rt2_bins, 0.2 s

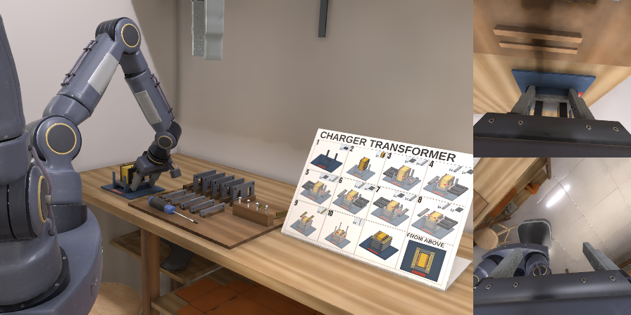R 346 -279 481, 0 0 -100, 0 -100 0, 110. L 268 568 33, -34 46 -82, -81 -59 0, 60. Base. Camera 260 -889 493, 20 95 -25, 98 -20 3

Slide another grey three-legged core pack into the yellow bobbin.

0 128 128 128 128 128 128 0 137 118 138 126 125 135 23 128 128 128
